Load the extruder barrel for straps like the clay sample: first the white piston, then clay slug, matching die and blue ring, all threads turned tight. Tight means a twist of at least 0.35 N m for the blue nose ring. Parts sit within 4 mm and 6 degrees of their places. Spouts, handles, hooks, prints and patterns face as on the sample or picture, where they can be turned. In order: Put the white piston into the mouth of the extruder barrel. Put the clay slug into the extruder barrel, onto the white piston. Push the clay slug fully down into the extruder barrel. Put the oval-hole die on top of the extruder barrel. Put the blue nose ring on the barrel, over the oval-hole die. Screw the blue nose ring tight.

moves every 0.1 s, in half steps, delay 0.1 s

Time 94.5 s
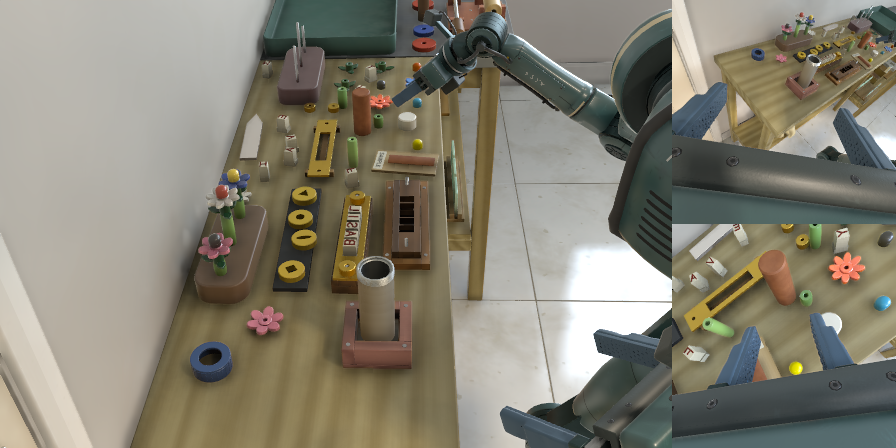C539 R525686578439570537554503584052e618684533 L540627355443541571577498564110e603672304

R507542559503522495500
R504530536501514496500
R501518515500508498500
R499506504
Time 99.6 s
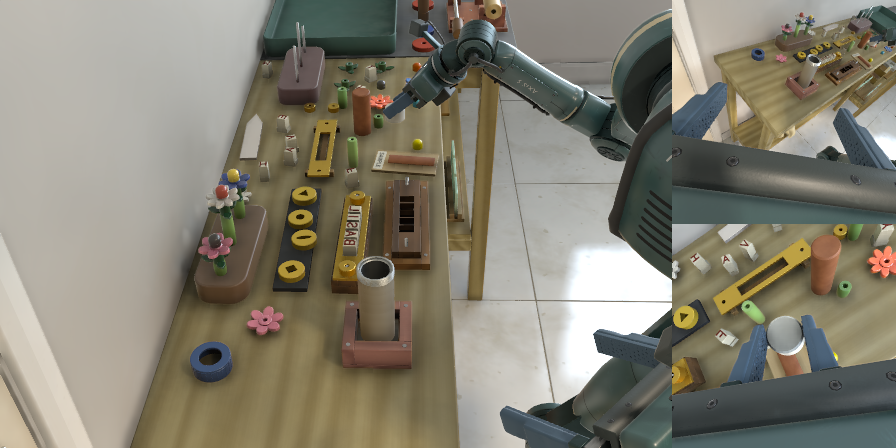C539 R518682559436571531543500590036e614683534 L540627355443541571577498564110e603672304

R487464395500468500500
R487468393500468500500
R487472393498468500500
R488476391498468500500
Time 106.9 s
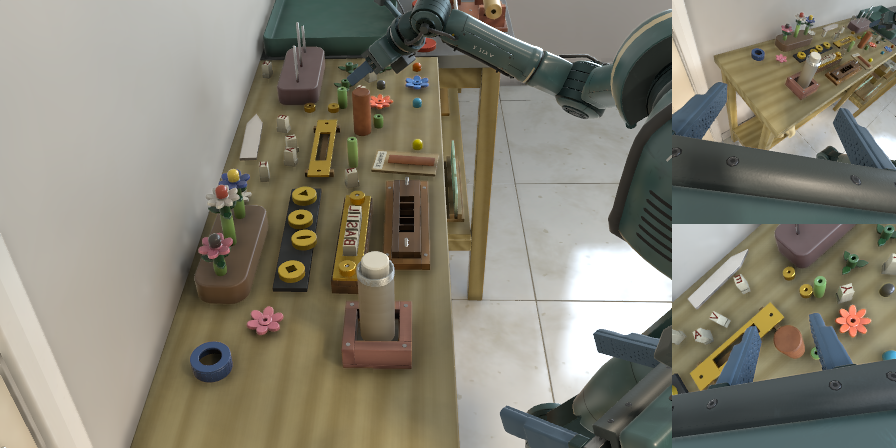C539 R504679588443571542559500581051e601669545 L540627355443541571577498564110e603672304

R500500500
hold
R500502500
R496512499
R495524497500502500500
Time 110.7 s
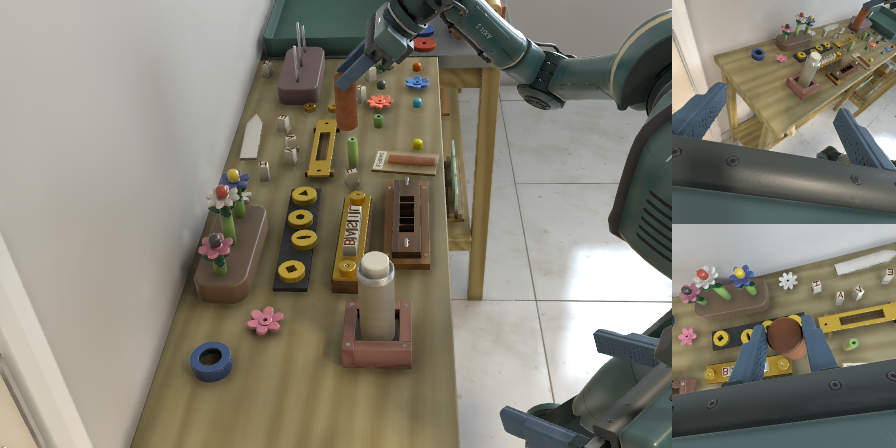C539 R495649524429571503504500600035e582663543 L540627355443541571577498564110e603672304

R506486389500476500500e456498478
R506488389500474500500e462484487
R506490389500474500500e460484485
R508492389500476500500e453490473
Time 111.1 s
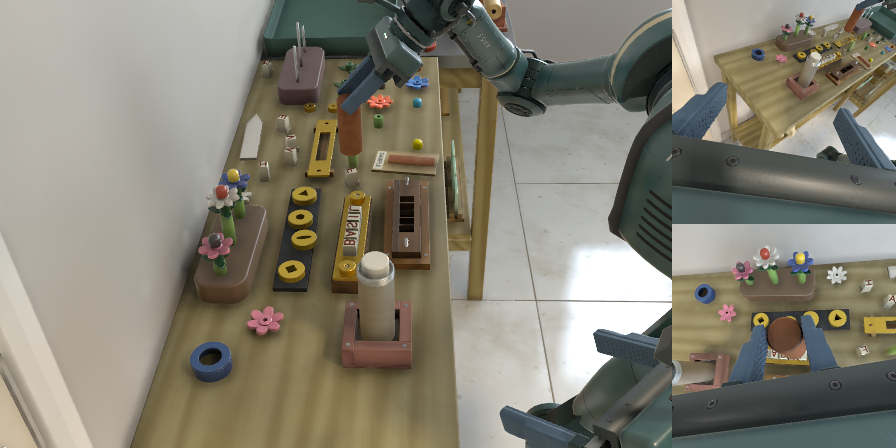C539 R497646500430571490486499599035e572662539 L540627355443541571577498564110e603672304

R509494387500476500500e454482477
R511496388500474500500e453482473
R510496390498474500500
R510496390498476500500
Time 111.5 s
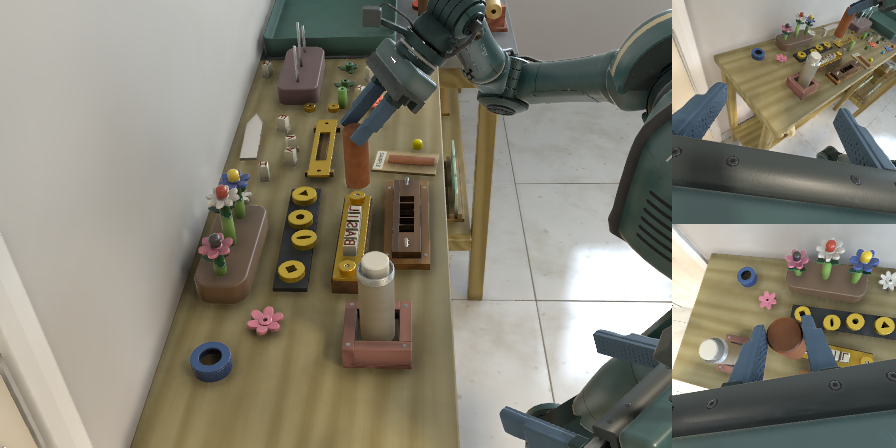C539 R499644476433571478468499595035e562658533 L540628355443541571577498564110e603672304

R512500390500476500500
R511500394500476500500
R511500404500478500500
R510502426500484500500
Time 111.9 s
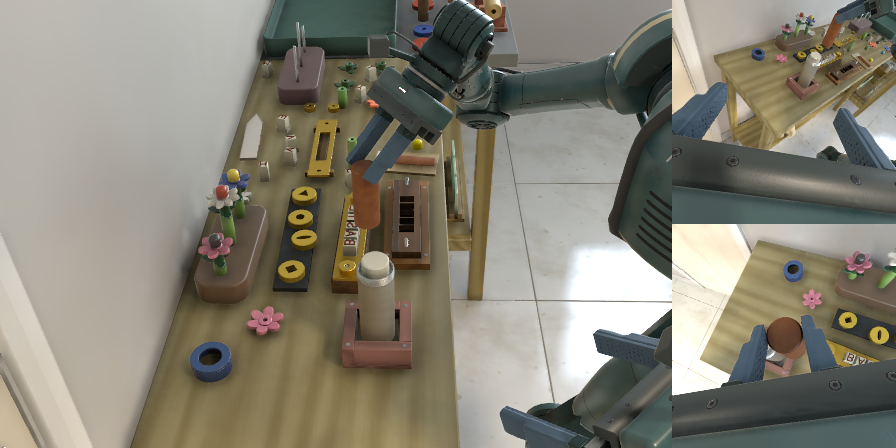C539 R502644452438571466451500587035e551658521 L540627355443541571577498564110e603672304

R507502448500488500500
R504500474
hold
hold
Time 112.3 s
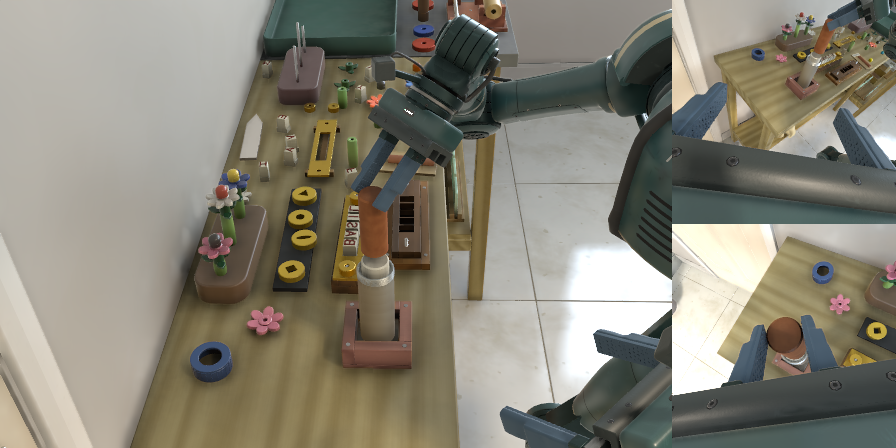C539 R504645440442571460443500582035e546657514 L540628355443541571577498564110e603672304

hold
hold
R500510500498500500500
R500522500
R500528500498500500500
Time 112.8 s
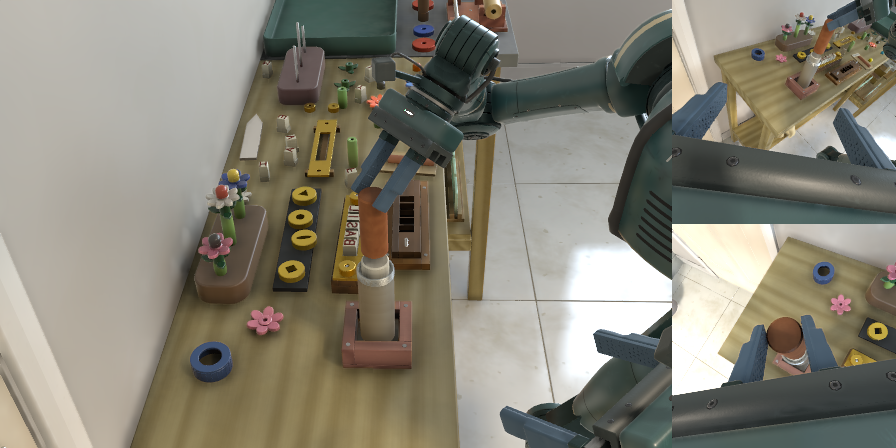C539 R504645440442571460443500582035e547658515 L540628355443541571577498564110e603672304

R500526500
R500526500
R500530500
R500534500
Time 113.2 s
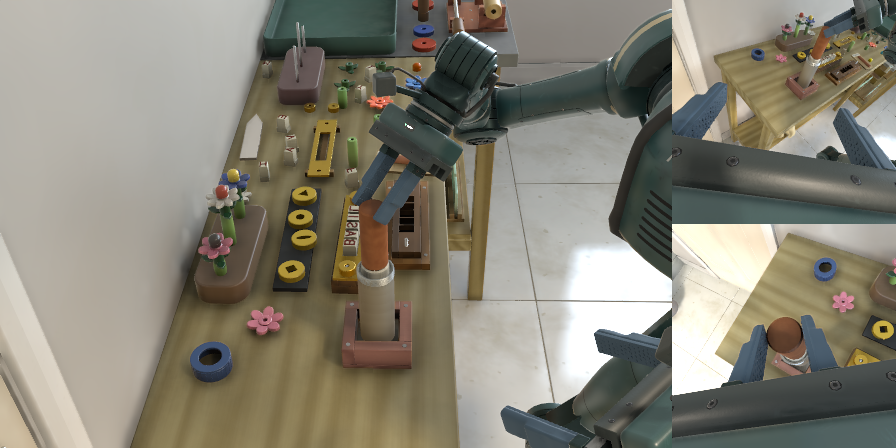C539 R504650440442570459443501582035e550662516 L540627355443541571577498564110e603672304

R500538500
R500546500e524530503
R500554500
R500558500
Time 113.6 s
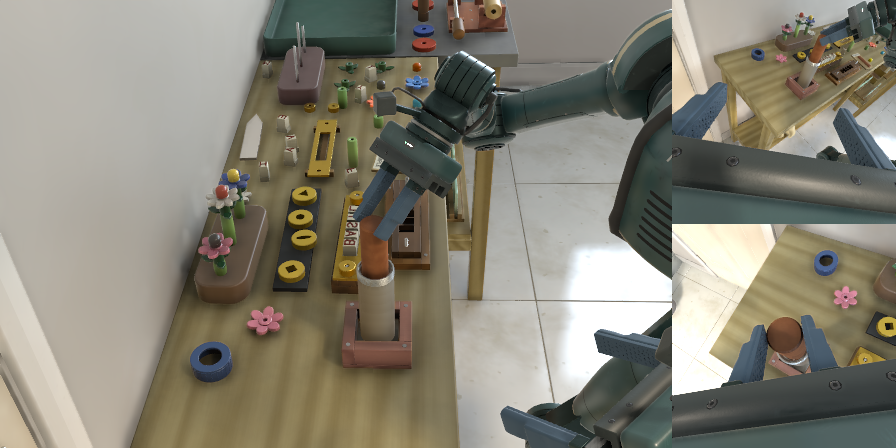C539 R504657440441570459443501582035e554666517 L540627355443541571577498564110e603672304

R498556500
R498552500
R500544500
R500528502
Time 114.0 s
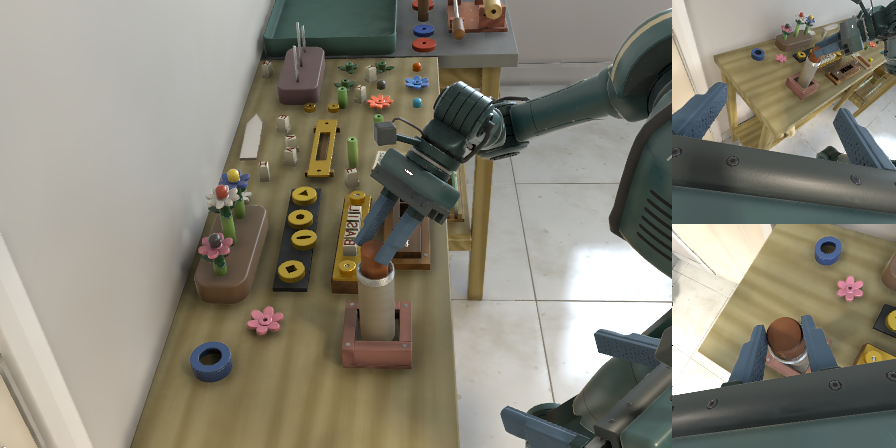C539 R504667440442570459443501582035e559671519 L540628355443541571577498564110e603672304

R500514502
hold
hold
R500506500500500500510
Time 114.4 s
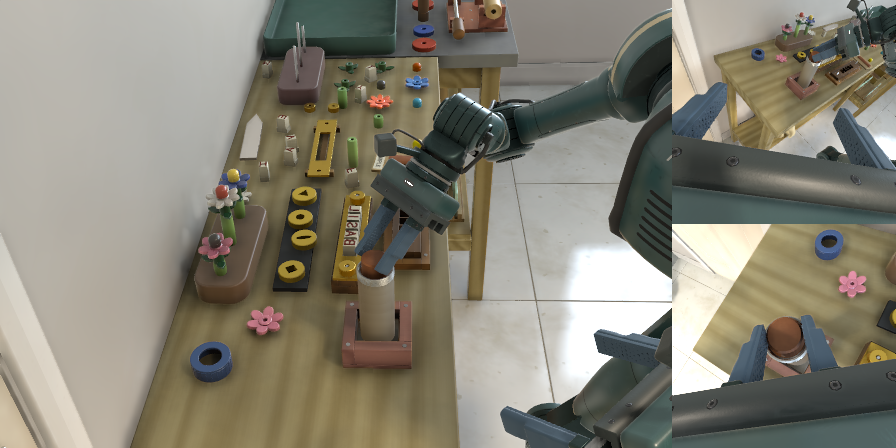C539 R504670440442570459443501582035e561673520 L540627355443541571577498564110e603672304

hold
hold
hold
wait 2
R500484500
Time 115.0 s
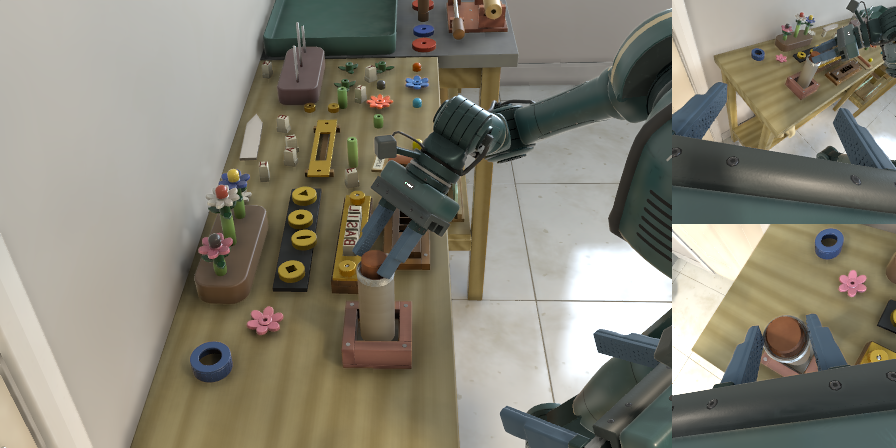C539 R504671440442570459443501582045e561673520 L540627355443541571577498564110e603672304

R500470500
R500472500
R500482500
R500490502
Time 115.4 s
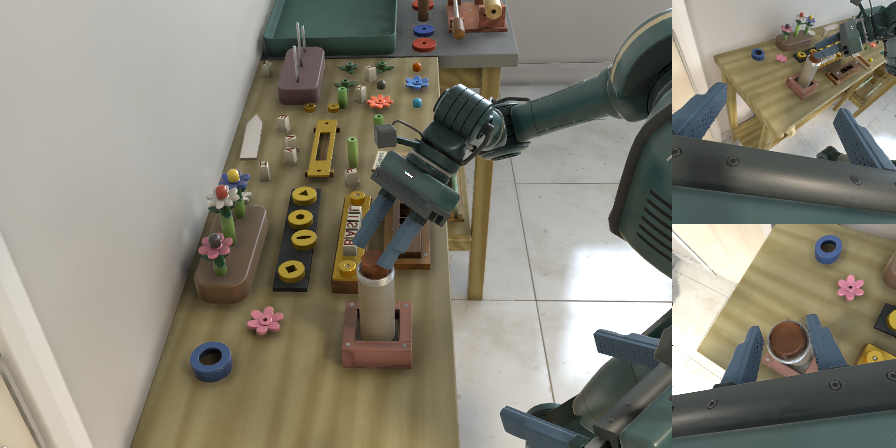C539 R504667440442570459443501582045e559671519 L540627355443541571577498564110e603672304

hold
R500500500
R500500500500500500460
R500500500500500500460
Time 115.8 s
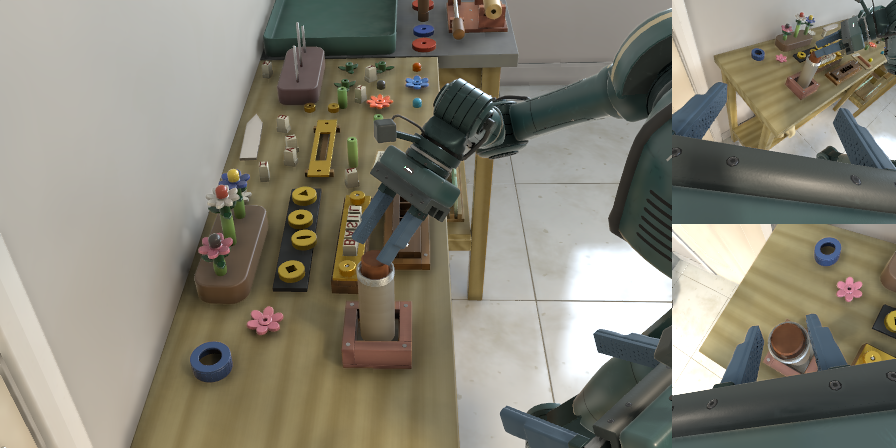C539 R504665440442570459443501582045e558670519 L540627355443541571577498564110e603672304

R500500500500500500460
R500502500500500500467
hold
hold
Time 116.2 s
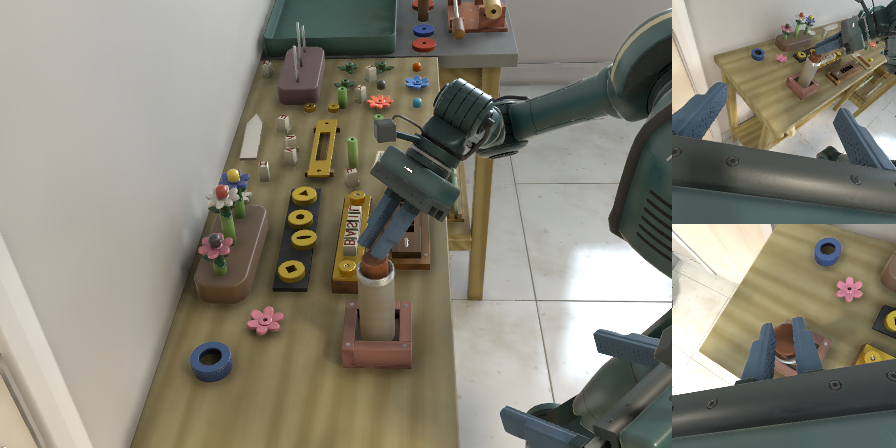C539 R504665440442570459443501582014e558670519 L540627355443541571577498564110e603672304

hold
hold
hold
hold
R500510500
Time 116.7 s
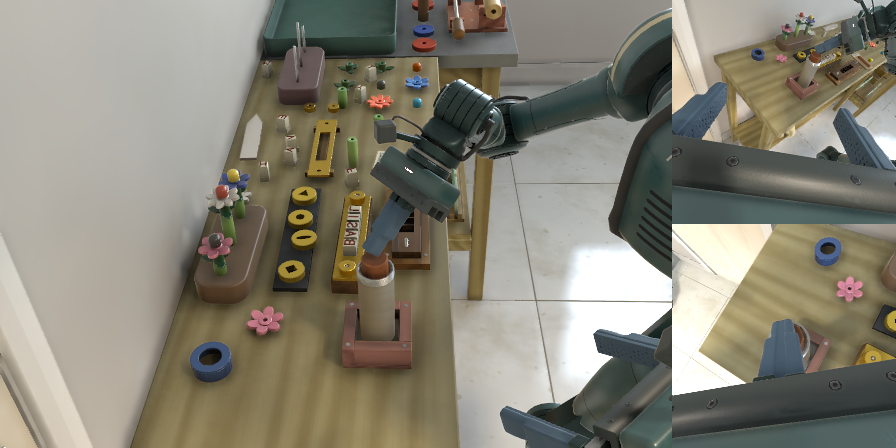C539 R504665440442570459443501582000e558671519 L540627355443541571577498564110e603672304

R500522500
R500528500
R500530500
R500532500502500498500
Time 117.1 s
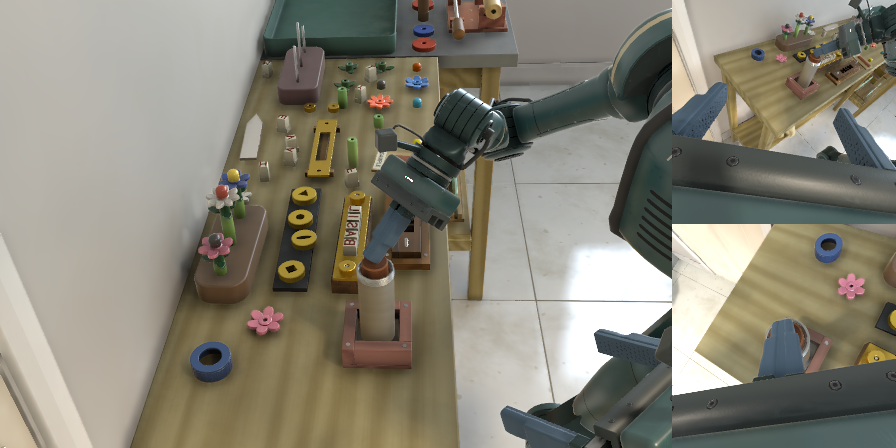C539 R504669440441570458443501582000e560672520 L540627355443541571577498564110e603672304

R500530500
R500520500
hold
hold
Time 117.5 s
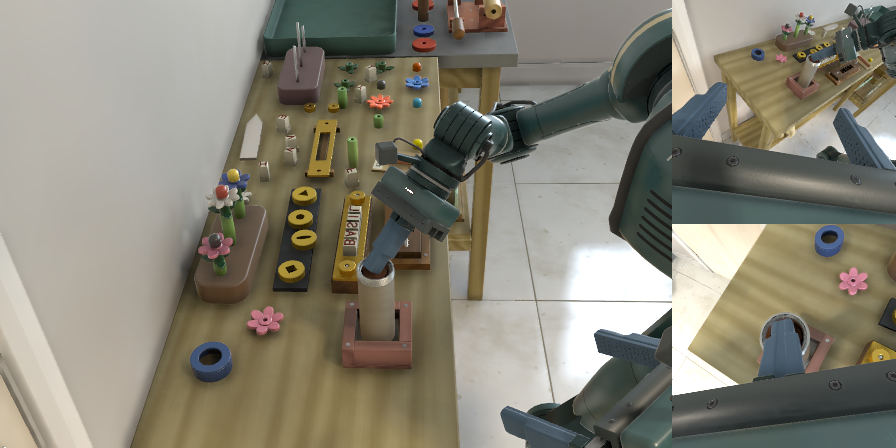C539 R504673440441570459443501582000e563674520 L540627355443541571577498564110e603672304

R500510500
R500512500
hold
hold
R500492502501502496500
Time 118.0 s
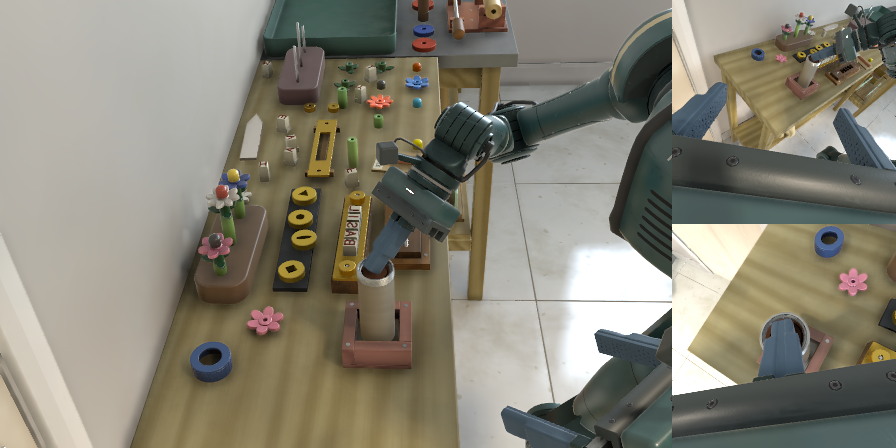C539 R504673440441569459443500582000e563674521 L540627355443541571577498564110e603672304

R499474506501506496500
R487460524501518496500
R475466546501530494540
R467486564499536494540
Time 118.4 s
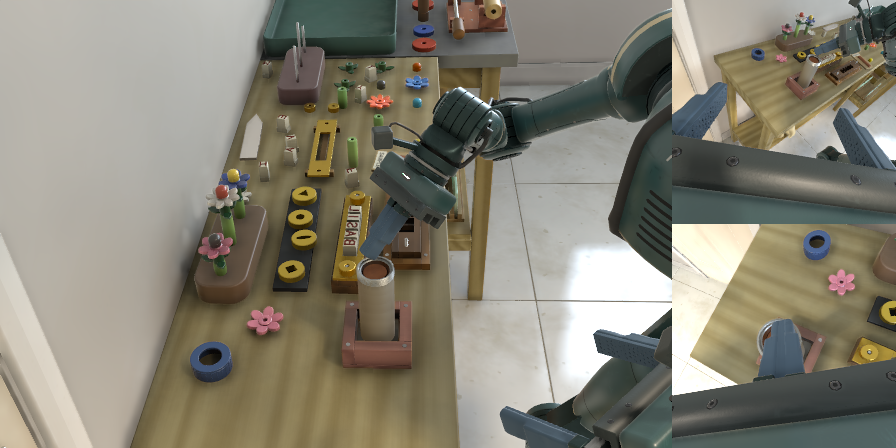C539 R502668444439571465451501587000e560672520 L540628355443541571577498564110e603672304

R464510570499536496540
R463524574501536496540
R465528572501536494535
R465532572501536494500
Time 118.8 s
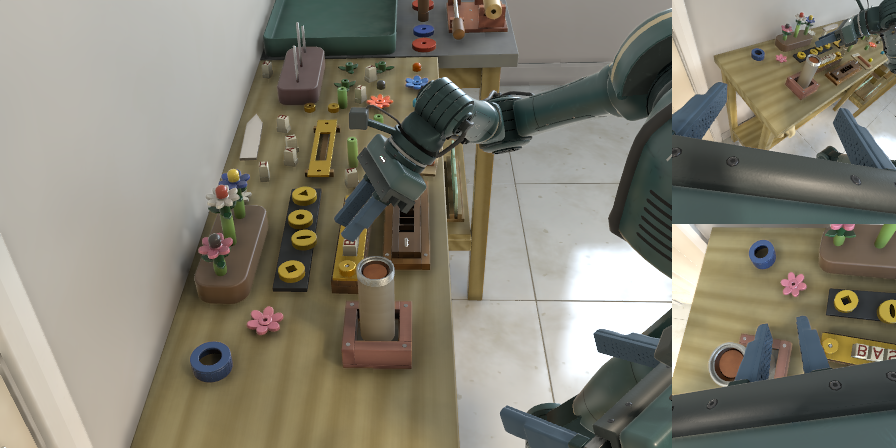C539 R494670459435574482476503597031e561670522 L540627355443541571577498564110e603672304

R466534570501536494500
R468536569501536494500
R468538569501536494500
R469540567501536496500e503490513
